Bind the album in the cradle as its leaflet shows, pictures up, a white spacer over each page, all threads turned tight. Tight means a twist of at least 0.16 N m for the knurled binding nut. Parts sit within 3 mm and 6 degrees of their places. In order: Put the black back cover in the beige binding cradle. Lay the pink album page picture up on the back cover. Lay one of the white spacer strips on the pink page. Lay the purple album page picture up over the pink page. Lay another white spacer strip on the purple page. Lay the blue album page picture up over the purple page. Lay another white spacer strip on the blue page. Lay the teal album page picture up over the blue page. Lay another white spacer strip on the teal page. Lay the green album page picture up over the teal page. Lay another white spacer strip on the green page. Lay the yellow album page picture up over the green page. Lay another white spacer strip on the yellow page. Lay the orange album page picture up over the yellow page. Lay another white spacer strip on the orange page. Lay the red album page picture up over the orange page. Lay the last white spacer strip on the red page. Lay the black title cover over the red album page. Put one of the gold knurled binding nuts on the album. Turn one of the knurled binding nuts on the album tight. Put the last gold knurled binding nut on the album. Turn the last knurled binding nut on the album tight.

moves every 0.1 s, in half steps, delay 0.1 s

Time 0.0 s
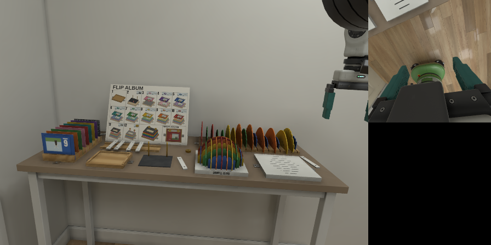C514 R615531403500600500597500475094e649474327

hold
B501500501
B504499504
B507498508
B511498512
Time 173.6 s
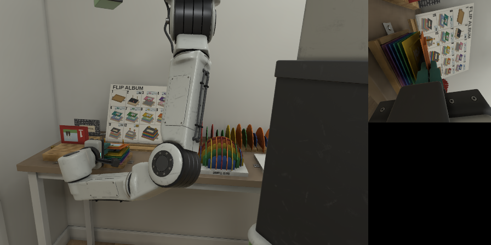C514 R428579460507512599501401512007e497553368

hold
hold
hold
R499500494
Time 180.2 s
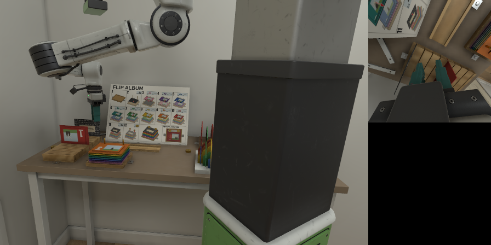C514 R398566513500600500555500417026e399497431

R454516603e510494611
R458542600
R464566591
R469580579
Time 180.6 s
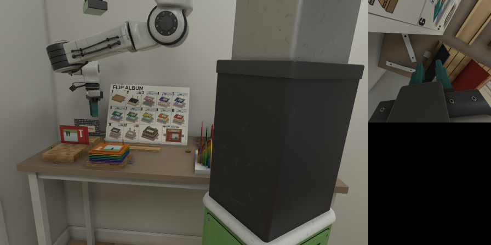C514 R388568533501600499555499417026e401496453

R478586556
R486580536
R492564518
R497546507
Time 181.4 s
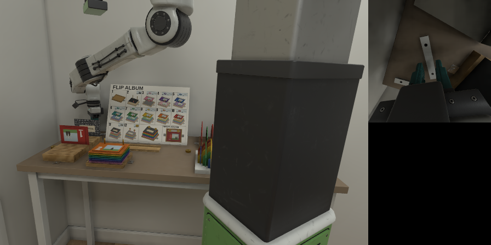C514 R383590546500600500555500417026e412506474

hold
R500512500500498500500
R500532498
R500540498500498500500
R501532498
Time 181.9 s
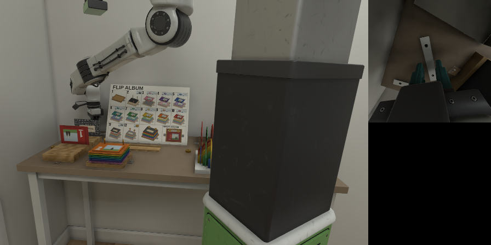C514 R382593546500600500556500417026e413508475

R500516500
R500506500
hold
hold
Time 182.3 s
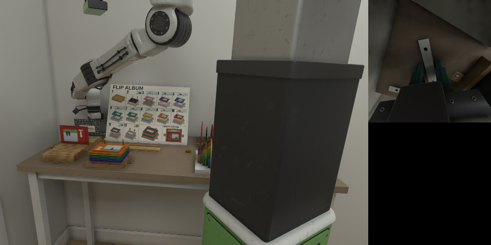C514 R382598546500600500557500418026e415510476

R500500500500500500484
hold
hold
hold
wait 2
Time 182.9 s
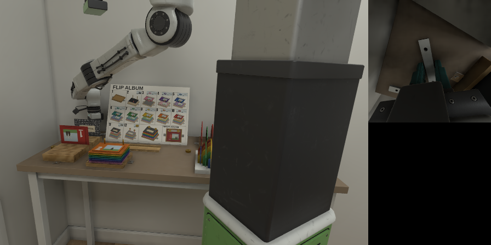C514 R382598546500600500557500418024e415510477

hold
hold
R502498500500500500493
hold
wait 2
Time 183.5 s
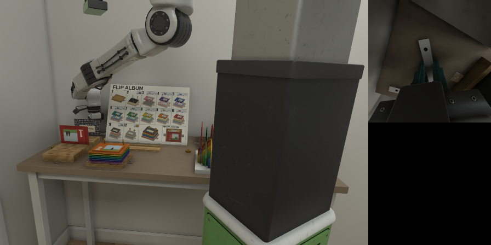C514 R383598546500600500557500418017e415510476

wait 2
R500492500
R500484500
R500474500
R500468500e485480487
R500460498
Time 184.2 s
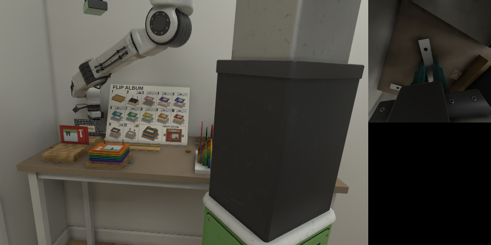C514 R383595546500600500557500418017e414509475

R499454496500502500500
R501438487500510500500
R503422479500518500500
R507410459500530500500
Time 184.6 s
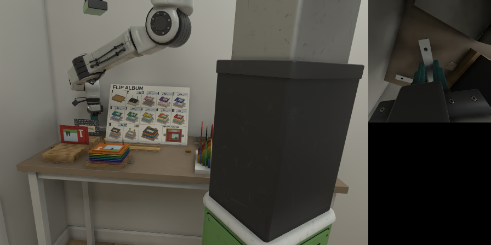C514 R383585545500600500554500416017e409504470

R513408441500542498500e456456418
R527420422500554498500e459458403
R543442410498560499500e470472396
R562474407498558499500e481488402
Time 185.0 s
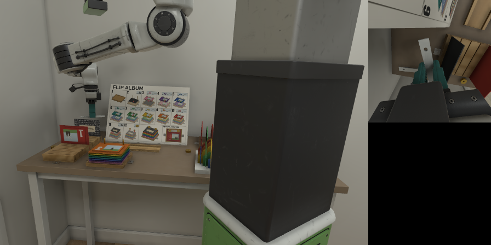C514 R384569536499600501534501406017e401495453

R576502412498550499500e491502410
R586522418500532498500e500516420
R585532427500514498500e506526431
R580530436e508522445
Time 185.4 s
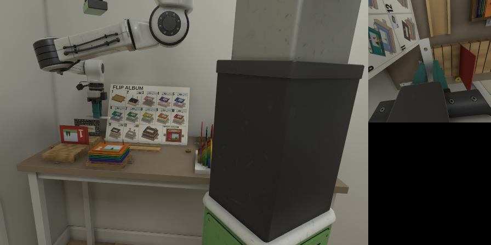C514 R398565518499600500496500400017e398495434

R567524445
R549512456
R532504468
R516500482
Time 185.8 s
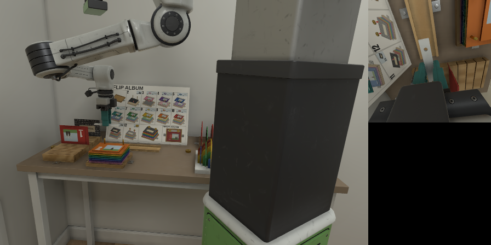C514 R413570505499600500493500400017e400499424

hold
hold
hold
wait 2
B491500500
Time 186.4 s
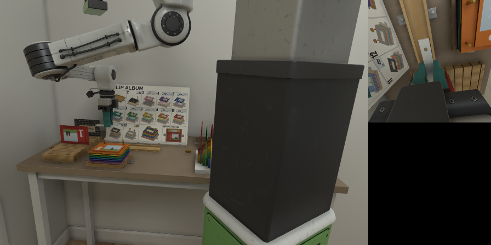C514 R416571502500600500493500400017e400499422

B476500500
B462500501
B455501501
B454501500
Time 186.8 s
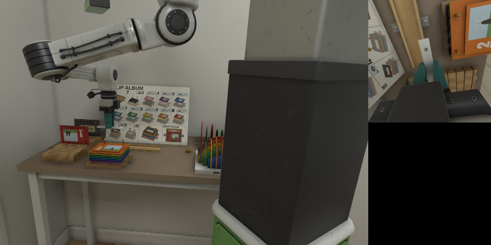C514 R421571493500600500493500400017e405499413

B459500500
B471500501
B486500500
hold
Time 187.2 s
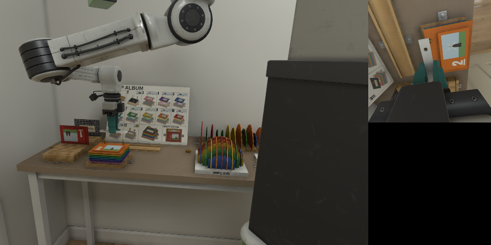C514 R429570479500600500494500400017e413499398

hold
hold
hold
hold
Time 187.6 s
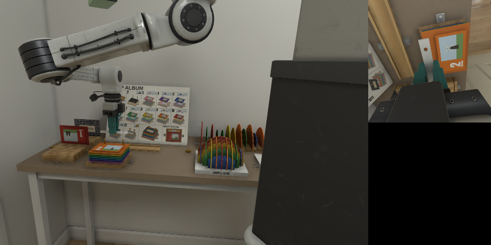C514 R429570478500600500494500400017e414499398

R494500491
R489502486
R497508495
R508512508
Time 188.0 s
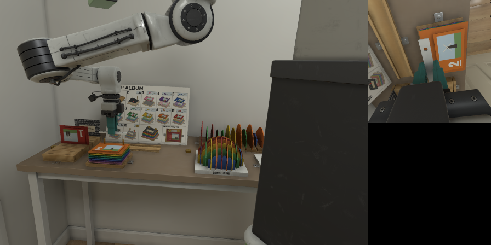C514 R428571476500600500493500400017e414499396

R509518510
R500520502
R500514498
hold
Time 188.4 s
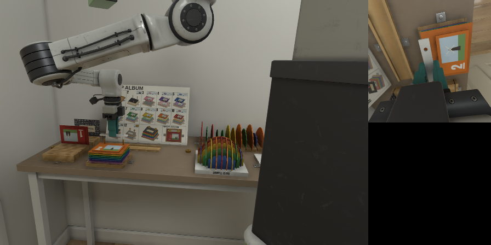C514 R429574478500600500493500400017e414501398

hold
R500500500
hold
R500502500
R500504500
R500508500
